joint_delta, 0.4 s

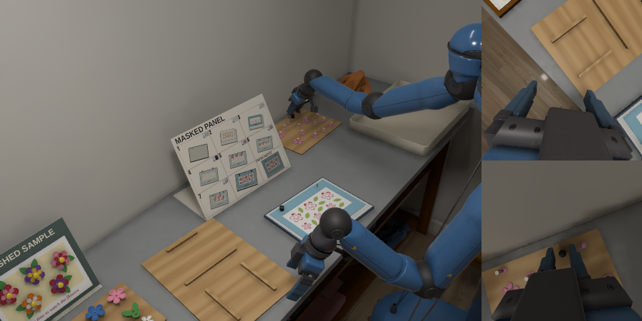R joints 47 49 45 1 -64 -2, 581 -744 43, 35 -35 -87, -71 -71 0, 30. L joints 7 15 121 2 -111 -3, 547 263 122, 42 2 -91, 5 -100 0, 94. Torso joints 598. Base. Camera 536 1093 1107, 13 -80 -59, -99 -12 -4

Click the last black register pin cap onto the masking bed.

R499506462500533500500 B500500500
